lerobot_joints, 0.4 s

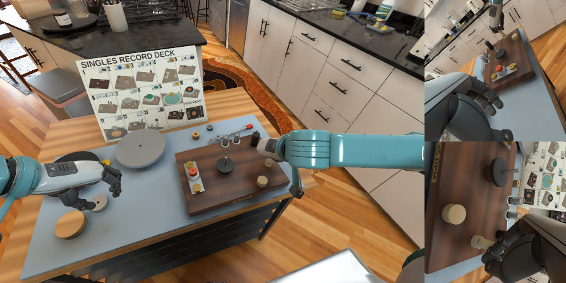R joints 51 67 -68 139 23 -86 21, 406 -316 110, 17 -62 -76, 82 52 -24, 0, tips 13 41 123, 23 46 124, 6 55 127. L joints 52 56 -47 131 75 -71 -2, 387 151 172, 1 0 -100, -42 91 0, 34, tips 15 -22 124, 24 -71 125, 6 -71 125. Torso joints 307. Base. Head -18 49. Camera 143 -24 560, 63 -20 -75, -30 -95 0
{"right_j1.pos": 51.2, "right_j2.pos": 67.2, "right_j3.pos": -67.7, "right_j4.pos": 139.1, "right_j5.pos": 22.6, "right_j6.pos": -86.0, "right_j7.pos": 20.8, "right_grip.pos": 0, "right_thumb_x.pos": 12.8, "right_thumb_y.pos": 40.5, "right_thumb_z.pos": 122.8, "right_index_x.pos": 23.2, "right_index_y.pos": 46.1, "right_index_z.pos": 124.3, "right_middle_x.pos": 5.7, "right_middle_y.pos": 54.9, "right_middle_z.pos": 126.5, "left_j1.pos": 52.5, "left_j2.pos": 55.9, "left_j3.pos": -46.6, "left_j4.pos": 131.2, "left_j5.pos": 75.0, "left_j6.pos": -71.0, "left_j7.pos": -1.6, "left_grip.pos": 35, "left_thumb_x.pos": 15.2, "left_thumb_y.pos": -22.5, "left_thumb_z.pos": 123.9, "left_index_x.pos": 24.3, "left_index_y.pos": -71.5, "left_index_z.pos": 125.1, "left_middle_x.pos": 6.2, "left_middle_y.pos": -71.3, "left_middle_z.pos": 125.1, "t1.pos": 307.2, "forward.pos": 0.0, "left.pos": 0.0, "turn_left.pos": 0.0, "pan.pos": -17.8, "tilt.pos": 48.6}

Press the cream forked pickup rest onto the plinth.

{"right_j1.pos": 51.6, "right_j2.pos": 66.8, "right_j3.pos": -67.5, "right_j4.pos": 138.8, "right_j5.pos": 23.1, "right_j6.pos": -86.4, "right_j7.pos": 20.4, "right_grip.pos": 0, "right_thumb_x.pos": 14.8, "right_thumb_y.pos": 40.8, "right_thumb_z.pos": 123.1, "right_index_x.pos": 24.6, "right_index_y.pos": 48.3, "right_index_z.pos": 124.8, "right_middle_x.pos": 5.8, "right_middle_y.pos": 50.0, "right_middle_z.pos": 124.6, "left_j1.pos": 52.5, "left_j2.pos": 55.9, "left_j3.pos": -46.6, "left_j4.pos": 131.2, "left_j5.pos": 75.0, "left_j6.pos": -71.0, "left_j7.pos": -1.6, "left_grip.pos": 35, "left_thumb_x.pos": 15.4, "left_thumb_y.pos": -22.3, "left_thumb_z.pos": 123.9, "left_index_x.pos": 24.3, "left_index_y.pos": -71.5, "left_index_z.pos": 125.1, "left_middle_x.pos": 6.2, "left_middle_y.pos": -71.3, "left_middle_z.pos": 125.1, "t1.pos": 307.3, "forward.pos": 0.0, "left.pos": 0.0, "turn_left.pos": 0.0, "pan.pos": -17.7, "tilt.pos": 48.6}
